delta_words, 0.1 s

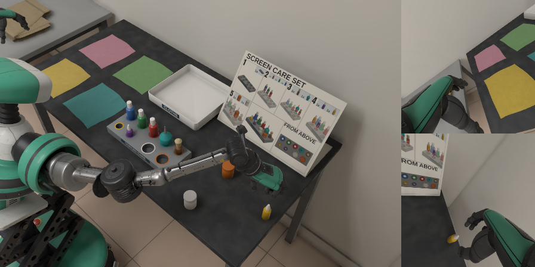R 203 968 632, -1 100 -1, 100 1 -4, 47, tips 15 16 125, 23 78 126, 6 78 126, -10 40 66, -21 39 59. L -761 909 1346, 0 100 0, -56 0 -83, 96, tips 15 12 123, 21 -106 124, 4 -106 125, -13 -107 122, -28 -104 102. Base. Camera 1124, 1 75 66, 100 -1 0

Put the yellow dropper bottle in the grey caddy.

R right 17 down 13 near 8 tipaway 0 open 1t500500500i500500500m500500500r500500500l500500500 L right 0 tipaway 0 B500500500
